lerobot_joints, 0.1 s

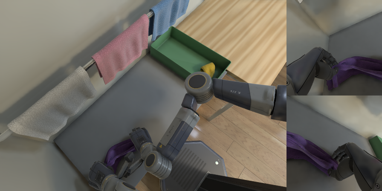R joints -19 63 -91 76 28 -97 118, 409 141 31, 5 5 -100, 94 -34 3, 35, tips 15 22 124, 21 72 125, 4 72 125, -13 72 121, -28 74 109. L joints -11 3 29 121 0 -85 3, 424 298 82, 5 -5 -100, -93 -36 -3, 1, tips 16 -42 123, 20 -58 125, 4 -58 125, -13 -54 121, -27 -55 109. Torso joints 560. Camera 315 171 775, 28 -28 -92, -74 -67 -3
{"right_j1.pos": -19.2, "right_j2.pos": 63.2, "right_j3.pos": -91.4, "right_j4.pos": 75.9, "right_j5.pos": 28.2, "right_j6.pos": -97.4, "right_j7.pos": 118.2, "right_grip.pos": 36, "right_thumb_x.pos": 14.6, "right_thumb_y.pos": 22.1, "right_thumb_z.pos": 124.1, "right_index_x.pos": 21.1, "right_index_y.pos": 71.6, "right_index_z.pos": 125.2, "right_middle_x.pos": 3.7, "right_middle_y.pos": 71.7, "right_middle_z.pos": 125.3, "right_ring_x.pos": -12.6, "right_ring_y.pos": 72.2, "right_ring_z.pos": 121.4, "right_little_x.pos": -27.7, "right_little_y.pos": 74.0, "right_little_z.pos": 109.0, "left_j1.pos": -10.5, "left_j2.pos": 3.2, "left_j3.pos": 29.2, "left_j4.pos": 121.4, "left_j5.pos": 0.4, "left_j6.pos": -85.4, "left_j7.pos": 3.3, "left_grip.pos": 1, "left_thumb_x.pos": 15.6, "left_thumb_y.pos": -41.9, "left_thumb_z.pos": 122.7, "left_index_x.pos": 20.3, "left_index_y.pos": -58.4, "left_index_z.pos": 124.8, "left_middle_x.pos": 3.9, "left_middle_y.pos": -57.9, "left_middle_z.pos": 124.5, "left_ring_x.pos": -12.8, "left_ring_y.pos": -53.7, "left_ring_z.pos": 121.2, "left_little_x.pos": -27.2, "left_little_y.pos": -55.0, "left_little_z.pos": 109.2, "t1.pos": 559.8}

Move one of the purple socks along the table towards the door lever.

{"right_j1.pos": -18.7, "right_j2.pos": 63.2, "right_j3.pos": -91.4, "right_j4.pos": 76.6, "right_j5.pos": 28.2, "right_j6.pos": -97.8, "right_j7.pos": 118.2, "right_grip.pos": 42, "right_thumb_x.pos": 14.6, "right_thumb_y.pos": 17.9, "right_thumb_z.pos": 124.1, "right_index_x.pos": 21.1, "right_index_y.pos": 75.8, "right_index_z.pos": 125.1, "right_middle_x.pos": 3.7, "right_middle_y.pos": 75.9, "right_middle_z.pos": 125.2, "right_ring_x.pos": -12.6, "right_ring_y.pos": 76.5, "right_ring_z.pos": 121.4, "right_little_x.pos": -27.7, "right_little_y.pos": 78.3, "right_little_z.pos": 109.0, "left_j1.pos": -10.5, "left_j2.pos": 3.2, "left_j3.pos": 29.2, "left_j4.pos": 121.4, "left_j5.pos": 0.4, "left_j6.pos": -85.4, "left_j7.pos": 3.3, "left_grip.pos": 0, "left_thumb_x.pos": 15.9, "left_thumb_y.pos": -48.2, "left_thumb_z.pos": 120.0, "left_index_x.pos": 20.4, "left_index_y.pos": -52.7, "left_index_z.pos": 122.8, "left_middle_x.pos": 4.1, "left_middle_y.pos": -56.5, "left_middle_z.pos": 124.3, "left_ring_x.pos": -12.8, "left_ring_y.pos": -54.3, "left_ring_z.pos": 121.2, "left_little_x.pos": -27.5, "left_little_y.pos": -55.4, "left_little_z.pos": 109.2, "t1.pos": 559.8}
